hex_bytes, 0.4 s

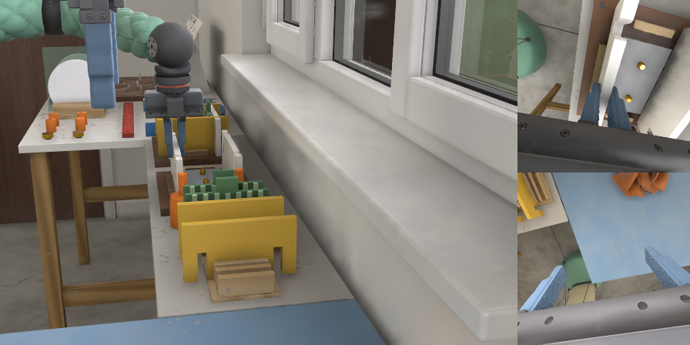R -148 107 615, 0 100 0, 18 0 -98, 110. L -166 351 1233, 0 100 0, 98 0 19, 11. Base. Camera 445, 0 31 95, 100 0 0

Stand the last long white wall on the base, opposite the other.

800800800800800800000800800800800800800C0E800800800
